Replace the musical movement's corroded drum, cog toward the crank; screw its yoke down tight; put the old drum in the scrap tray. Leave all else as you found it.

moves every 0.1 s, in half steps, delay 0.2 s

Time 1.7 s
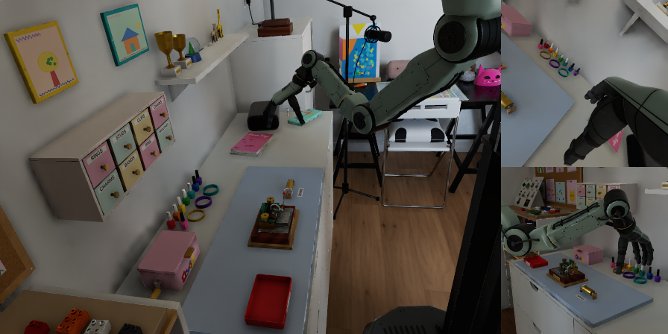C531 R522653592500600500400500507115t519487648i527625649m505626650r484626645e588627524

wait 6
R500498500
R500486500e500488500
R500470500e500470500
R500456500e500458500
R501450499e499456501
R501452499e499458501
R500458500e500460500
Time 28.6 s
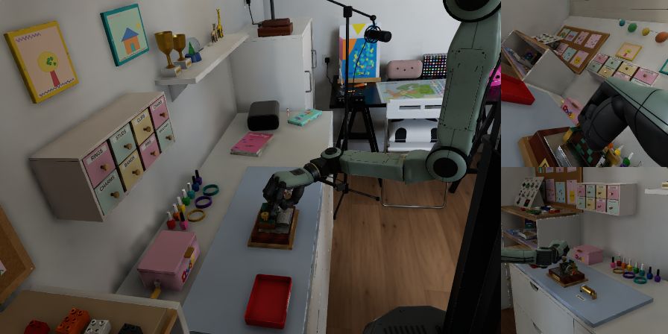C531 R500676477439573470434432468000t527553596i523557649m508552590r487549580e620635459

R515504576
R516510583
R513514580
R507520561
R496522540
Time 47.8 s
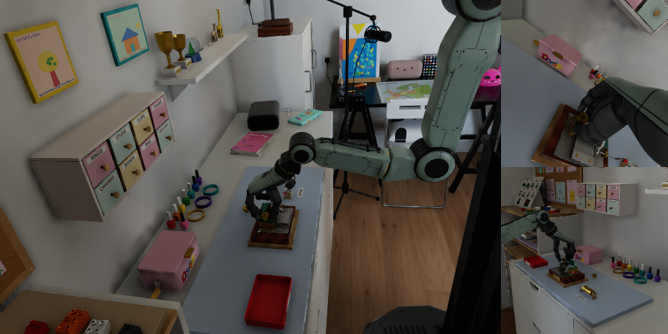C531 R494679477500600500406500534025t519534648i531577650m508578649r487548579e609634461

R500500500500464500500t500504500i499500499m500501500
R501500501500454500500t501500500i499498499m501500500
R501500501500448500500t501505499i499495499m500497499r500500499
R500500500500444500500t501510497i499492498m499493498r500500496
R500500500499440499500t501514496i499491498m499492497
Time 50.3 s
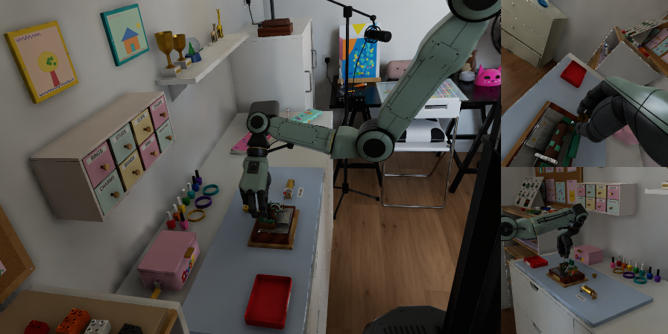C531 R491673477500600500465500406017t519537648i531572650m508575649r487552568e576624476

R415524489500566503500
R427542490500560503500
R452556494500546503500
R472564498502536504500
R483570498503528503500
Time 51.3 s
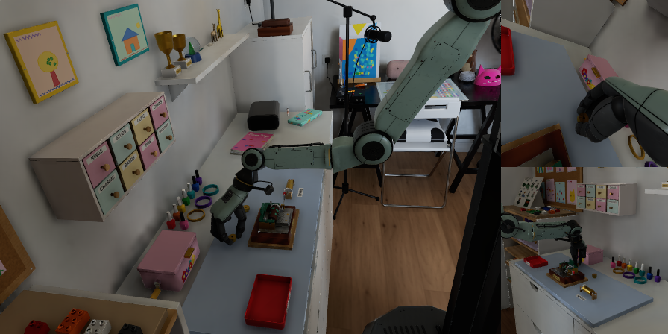C531 R466696474501600500410500456017t519537648i531572650m508575649r487552568e573623471

hold
hold
R500500500500502500500t500510497i499494498m500495498
Rt500503499i500498499m500498499
Rt500499500i500501500m500501500
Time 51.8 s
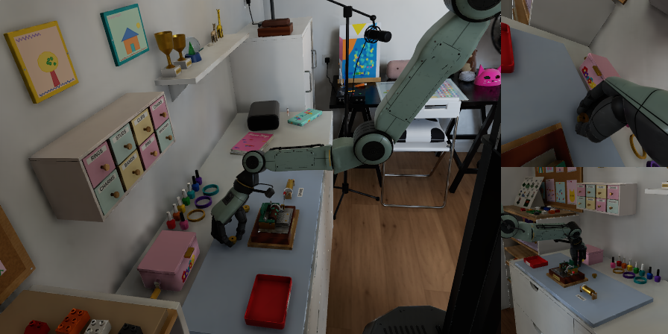C531 R466697474500600500410500456017t519537648i531572650m508575649r487552568e573623471

hold
Ri500501500m500501500
R500494500t501500500i500501500m500501500
R500478500t500497500i500503500m500503500
R500460500t500497500i500503500m500503500
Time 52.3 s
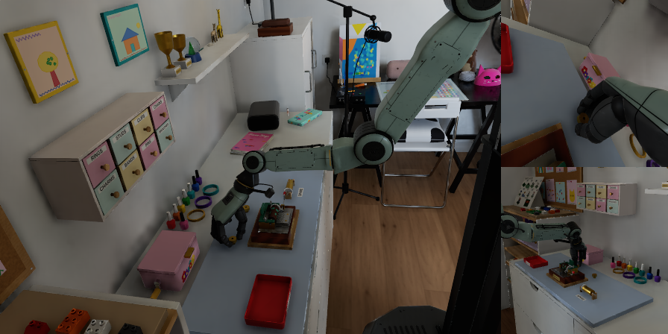C531 R466697474500600500410500457021t519535648i532574650m508576649r487552568e573623471

R500446500m500502500
R501438501500502500500i499504500r500498505
R509434505500508500500t501501500i499503500r500499506
R522436512501514499500r500499506
R541446524501530499500r500499506
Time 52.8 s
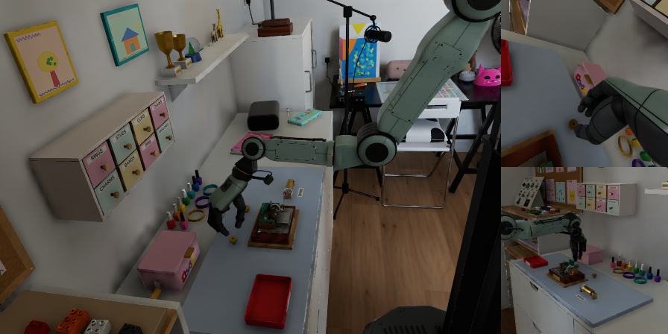C531 R466683474499600500409499458027t519533648i531579650m508579650r487551571e575624470

R558460534500544500500r500498505
R574480541499554499500r500498504
R580496546499558499500
R574510544500556500500r500500501
R561522537501548499500
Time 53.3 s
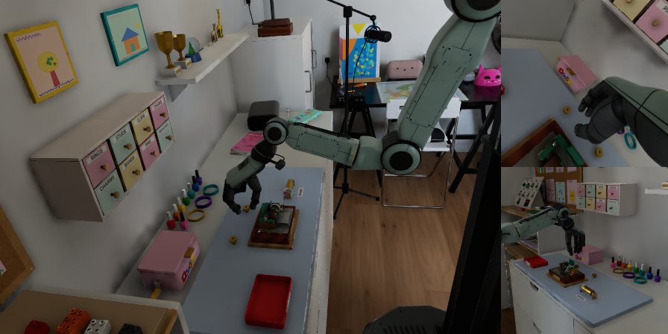C531 R481672482500600499400500495027t520534648i531580650m508579650r487548579e590630467

R538530521501528499500
R513534507501510499500
R501524501
hold
hold
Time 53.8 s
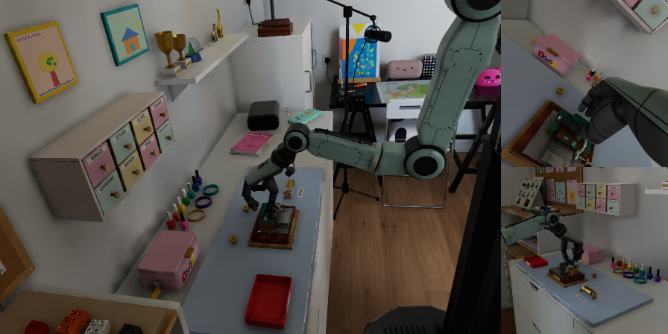C531 R492678489500600500403500524027t520534648i531580650m508579650r487548579e605634464

hold
R500502500500502500500t500503500i500495499m500497500
R501504501500506500500t500504500i500493499m500496500
Ri500494500m500496500
Rt500503500i500496500m500496500
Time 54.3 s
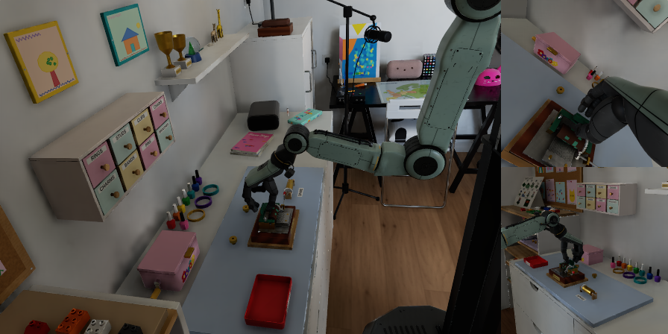C531 R492679489500600500403500525023t520535648i531577650m508578650r487548579e605634463

Rt500503500i500496500m500496500
R500500500t500503500i500495500m500496500
Rt500503500i500496500m500496500
Rt499504500i500497500m500496500
Rm500496500
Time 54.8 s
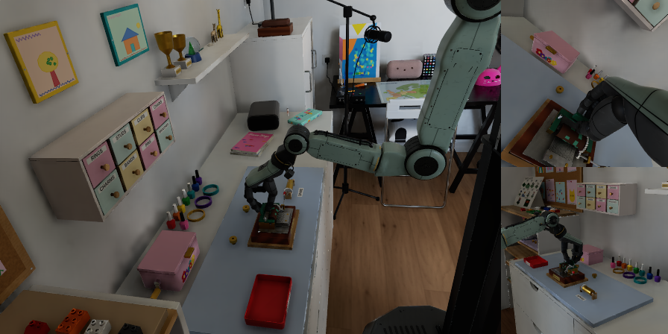C531 R492679489500600500403500526011t520540648i531569650m508571650r487548579e605634463

Rt500504500i500499500m500498500
Rt501504499i499497499m500498499
R500498500t501512496i499493497m500495497r500500497
R500490500t502518493i498489496m499491495r500500496
R500480500t502516494i498491497m499492496
R500476500t502517493i498490496r500500497
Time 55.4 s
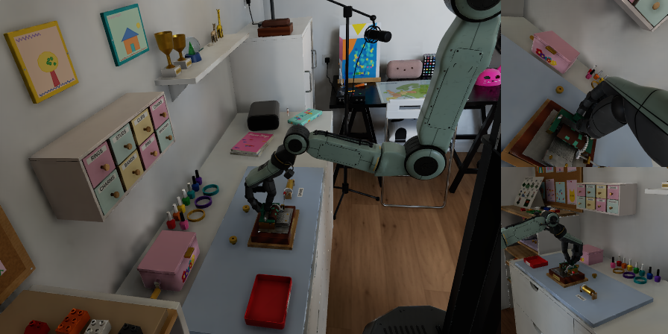C531 R492679489500600500403500526004t520544648i531567650m508568649r487548579e605634463

R500478500t502518493m500492496r500500497
R500486500t502519493i498488496m500490496r500500497
Ri498489496r500501497
Rr500501497
Rt502519493i498490496m499491496r500501497
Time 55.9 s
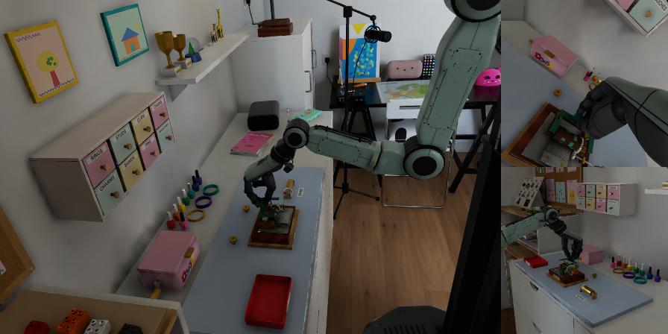C531 R492674489500600500403500526003t519545648i531566650m508567649r487549573e604634464

R497500500t502516495i498491497m499493497r500501497
R480498504t502515495i498492497
R458496510500498500500r500501498
R430496517t502514495i498493497m500494497r500502499
R415500522500498500500t501513496
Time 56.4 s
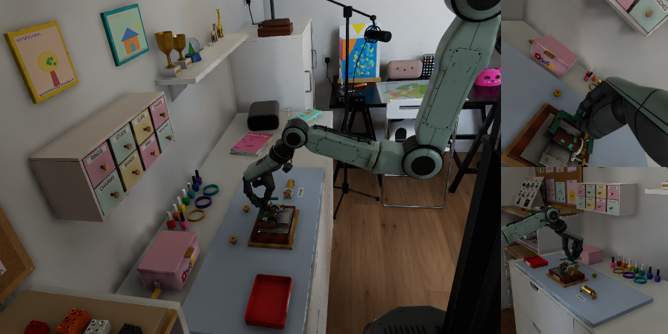C531 R491674489500600500403500526003t519545648i531566650m508567649r487550568e602633464

R416514521
R430534517
R455552510501498501500
R476564505
R489568503
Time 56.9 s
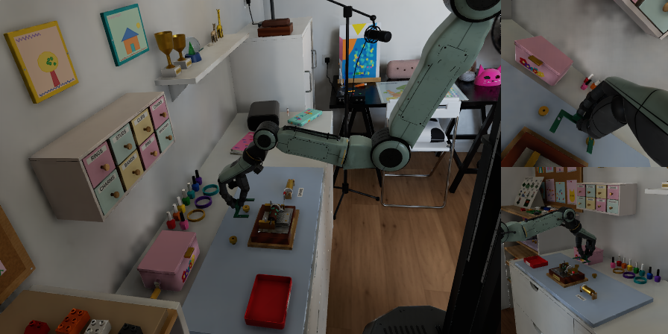C531 R470678494501600499403501524003t519544648i530566650m508567649r487552567e583628469

R493564502
R496548502
R500532500
R503516500
hold
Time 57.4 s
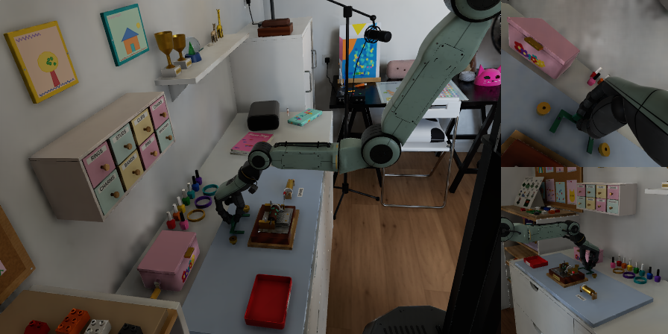C531 R466694495501600500403501524003t519544648i530566650m508567649r487552567e578626471

hold
hold
Rt501510497i500495498m499496498
R500500500t500503499i500498499m500499499
Rt500499500i500501500m500501500
R500496500
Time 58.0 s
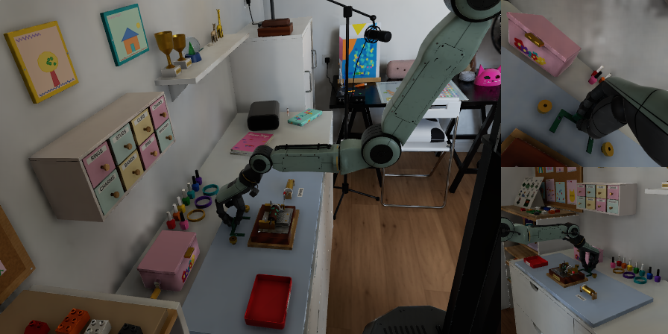C531 R466696495500600500403500524003t519544648i530566650m508567649r487552567e578626471

R500478500t500499500i499501500m500501500
R500456500m500501500
R501438499t500497500i500503500m500503500
R508430497t500493500i500508500m500507500r500498503
R528434493498500496500t500490500i501511500m500510500r500497507
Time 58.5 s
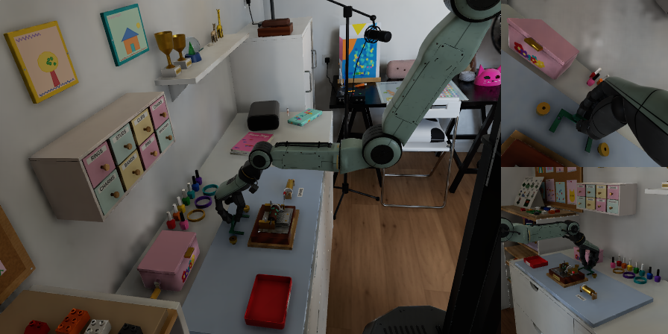C531 R466693495500600500403500524007t519542648i530568650m508569649r487552567e579626470

R549444488498500490500t500489500i501512500m500512500r500497508
R573466483497500486500t500491500i501509500m500509500r500498507
R591488478495500485500r500499505
R598500476495502482500
R595506476495502482500i500501500r500500502
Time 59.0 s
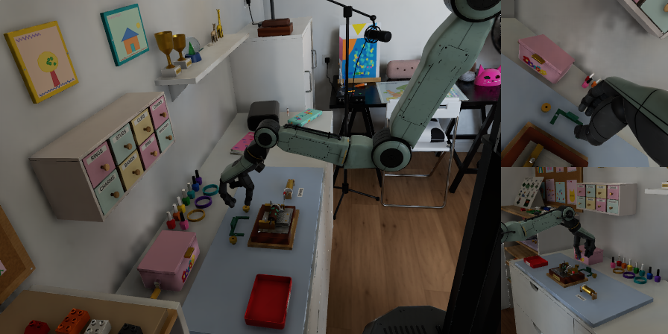C531 R477675493505600499403505524034t519530648i531582650m508583649r487548576e586629468

R576524480497500486500
R550542487498500490500
R525546493498500493500
R507540498
R501524501
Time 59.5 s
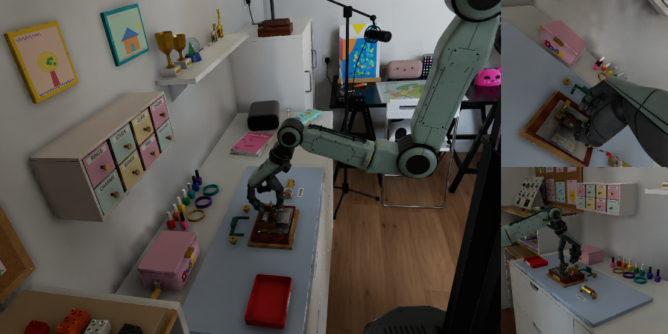C531 R499680487517598496405518525038t519527648i531584650m508584649r487548579e601633464

hold
hold
hold
R499500499500498500500t501503500i500498500m500497500
Rt501504500i500496500m500496500
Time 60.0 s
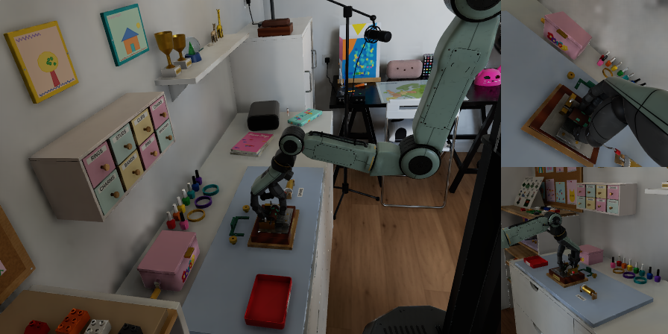C531 R500685487519598495405519524038t519527648i531584650m508584649r487548579e602633464

R499502499t500504500m500496500
Rt500504500i500496500m500496500
R500502500i500496500m500496500
R500504500t500503500i500496500m500496500
Rt500503500i500496500m500496500
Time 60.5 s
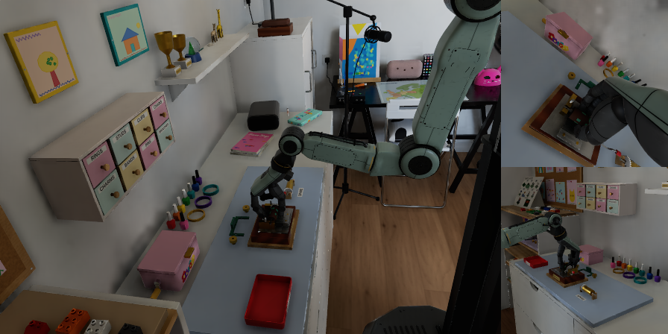C531 R500685487519598495405519524029t519532648i531580650m508580649r487548579e602633464

Rt500498500i500496500m500501500
Rt500504499i499499499m500499499
Rt501510498i499497499m499496499r500500497
Rt501516496i499495498m499493498r500500496
R500498500i499494499
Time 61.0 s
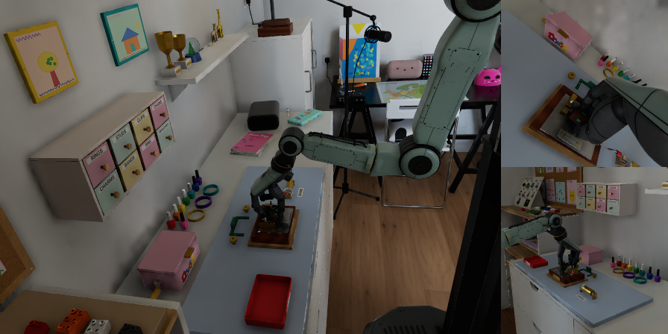C531 R500686487519598495405519524026t519532648i531576650m508577649r487548579e601633464

R500494500i499492498m500493497r500500496
R500488500
R500480500r500500497
R500470497i499493498r500501497
R499456486
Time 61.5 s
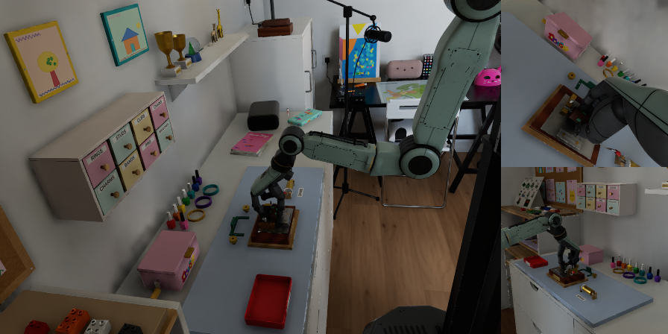C531 R500685487519598496405519524023t519535648i531576650m508576649r487548573e602633464

R499452469r500501497
R494470435500500503500
R492494406502500504500r500501498
R493504393502498504500
R491504391500498506500r500502499
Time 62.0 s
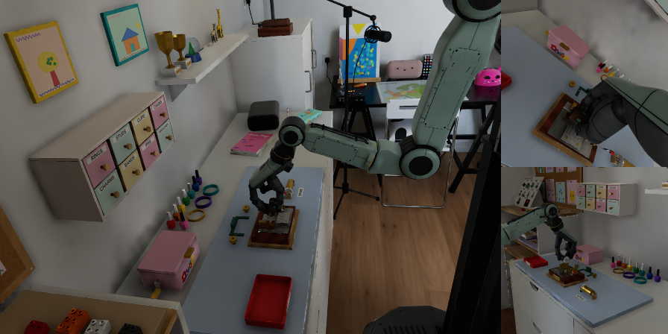C531 R499675479517598496404518524023t519535648i531576650m508576649r487549569e601633463

R490506393500500506500
R491506394500500506500
R493506393
R493506393499500504500
R491504394500500506500
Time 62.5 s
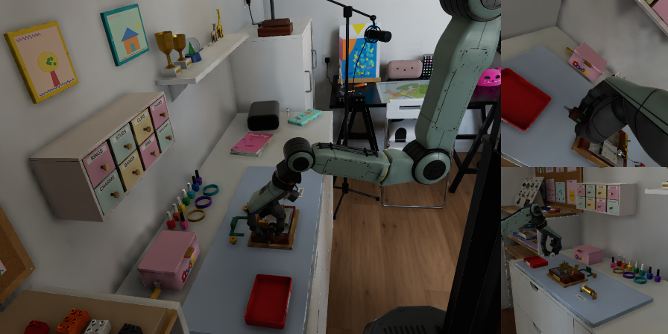C531 R497676449513599498404513523023t519535648i531576650m508576649r487552568e603634457

R491508394500498506500
R491520400499498504500
R493530413499500504500
R496538442
R497538473
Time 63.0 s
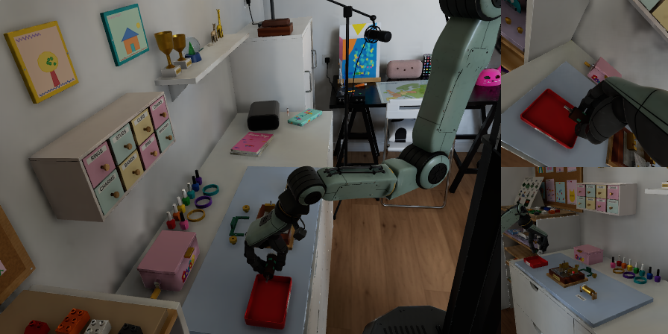C531 R495679422509600499403509523023t519535648i531576650m508576649r487552568e598632450

R500524494
hold
hold
hold
R500514500
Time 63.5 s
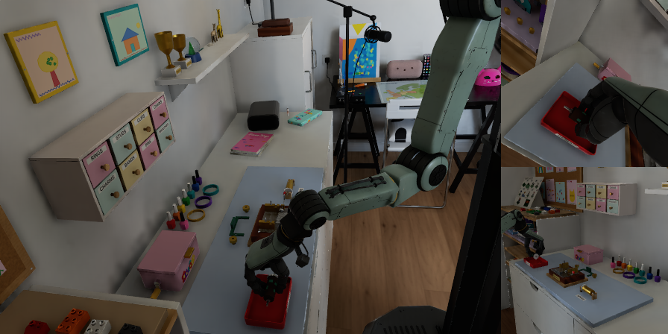C531 R494687411507600499403508523023t519535648i531576650m508576649r487552568e597632448

R500530500
R500536500
R499534501
R500526500
R500516500
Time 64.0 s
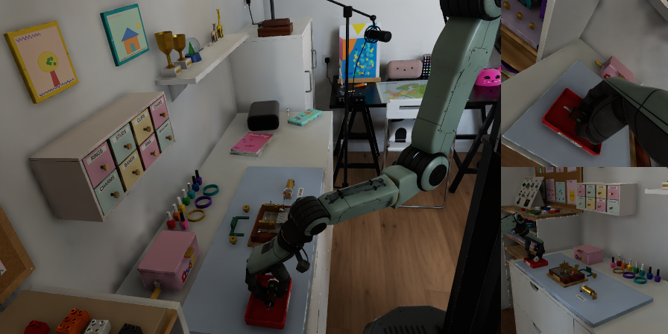C531 R494692411508600498403508523023t519535648i531576650m508576649r487552568e597632448

R500508500
hold
hold
R500498500t501510498i499495499m500495499
Rt500503499i500498499m500498499
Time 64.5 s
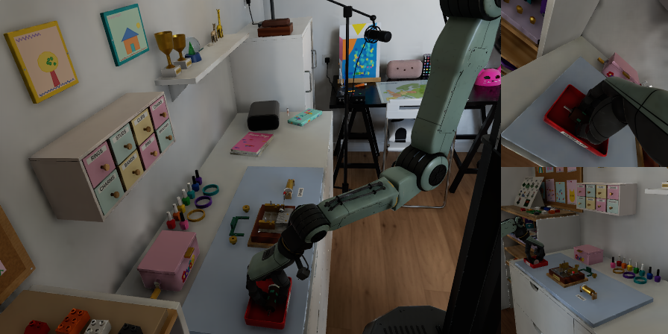C531 R494697411507600498403508523023t519535648i531576650m508576649r487552568e597632448

R500498500t500499500i500501500m500500499
Rm500501500
R500498500i500501500m500501500
R500494500t500499500i500501500m500501500
R500474500t500497500i500503500m500503500
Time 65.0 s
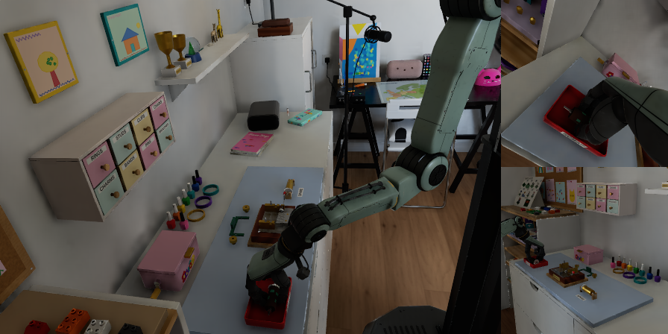C531 R494696411507600498403508523026t519533648i531578650m508577649r487552568e597632448

R502452504500502500500t500496500i500504500m500503500
R505438515500508500500t500498500m500504500r500499503
R507434534499516499500i500502500r500498507
R511450565497530497500i500501500r500497508
R517472591496542496500i500501500r500498507
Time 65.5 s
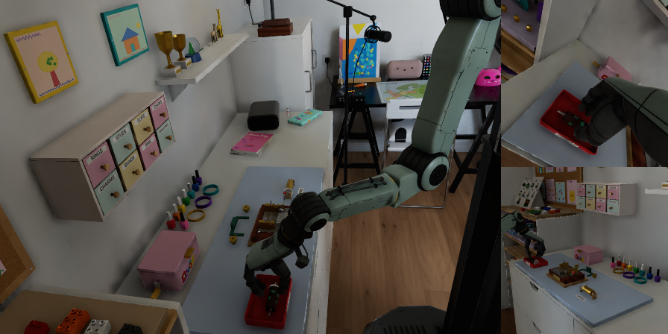C531 R494687412507600498404507526033t519529648i531582650m508581649r487551568e597632448

R520486605496548496500r500499505
R522492612496552496500t500499500
R522492612496552496500r500500502
R523492611496552496500
R523492611494552497500
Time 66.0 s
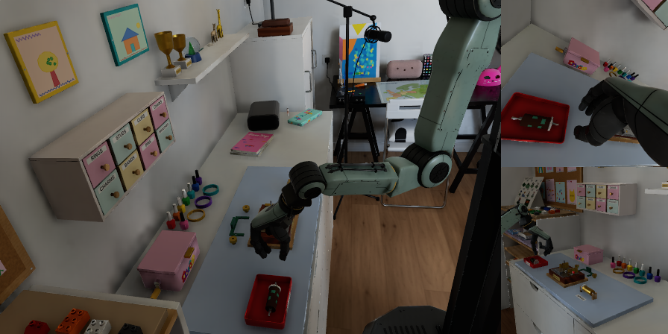C531 R498679433507599491418511556034t519530648i531583650m508583649r487548578e602633453

R523492611496552499500
R523492611496554499500
R523492611496554499500
R523492611496552502500
R524492609496552502500
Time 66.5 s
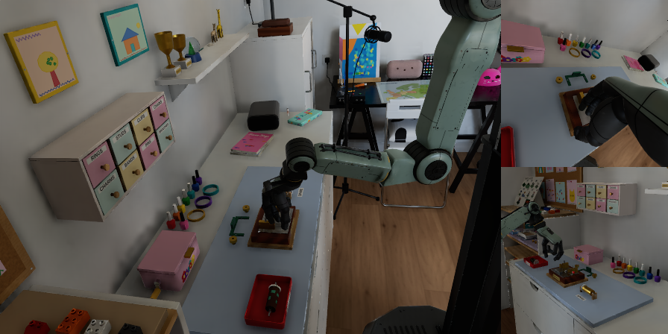C531 R505676466501598481459518589035t519529648i531583650m508583649r487548580e604634458

R524492609496554502500
R523494611496556502500
R523500611492562503500
R524508609490570505500
R523516605490578507500
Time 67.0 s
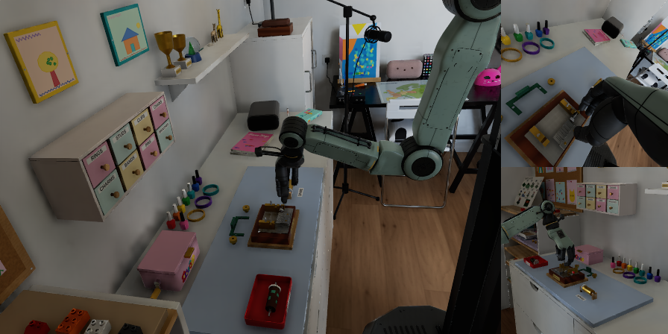C531 R510674493490597477502523597035t519529648i531583650m508583649r487548580e601633463

R521522598491582510500
R521526587491584510500
R517528576491584510500
R514530562492584506500
R512528549493582502500
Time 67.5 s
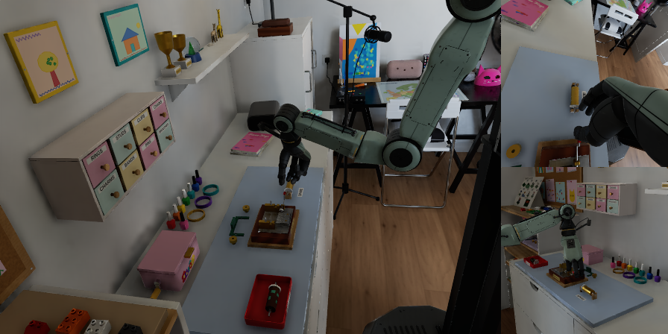C531 R516678524465592483567538564035t519529648i531583650m508583649r487548580e593631473

R509528535491578498500
R507526522489572498500
R505520515491556498500
R505514510493538499500
R503506503496518499500
